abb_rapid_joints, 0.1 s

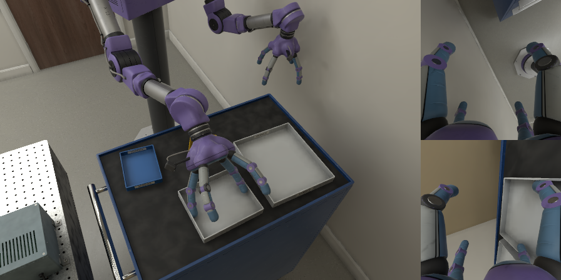R joints 48 15 59 15 -60 -106, 928 -488 1049, 80 -27 -53, -13 79 -60, 195, tips 0 -103 179, 119 2 174, 2 117 175, -103 0 179. L joints 27 0 92 106 164 -164, 604 258 891, 0 0 -100, 0 -100 0, 195, tips 0 110 179, 110 0 179, 0 -110 179, -110 0 179. Camera 1148 -818 1756, -43 48 -76, 73 68 2
T_ROB_R: MoveAbsJ [48.1,15.2,59.0,15.4,-59.7,-106.3], vmax, fine, tool0;
T_ROB_R: g_MoveTo 195.4;
T_ROB_R: Set_thumb [0.0,-102.7,178.9];
T_ROB_R: Set_index [118.5,2.3,173.6];
T_ROB_R: Set_middle [2.3,116.8,174.5];
T_ROB_R: Set_ring [-102.6,0.0,179.1];
T_ROB_L: MoveAbsJ [26.7,0.0,91.6,105.8,163.9,-164.2], vmax, fine, tool0;
T_ROB_L: g_MoveTo 195.4;
T_ROB_L: Set_thumb [0.0,109.8,178.8];
T_ROB_L: Set_index [109.9,0.0,178.8];
T_ROB_L: Set_middle [0.0,-109.9,178.8];
T_ROB_L: Set_ring [-109.9,0.0,178.8];

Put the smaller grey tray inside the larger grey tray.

T_ROB_R: MoveAbsJ [48.8,15.4,60.3,16.3,-61.9,-106.0], vmax, fine, tool0;
T_ROB_R: Set_thumb [0.0,-102.4,179.2];
T_ROB_R: Set_index [133.0,-6.6,165.4];
T_ROB_R: Set_middle [-7.2,131.8,166.4];
T_ROB_R: Set_ring [-102.9,0.0,179.0];
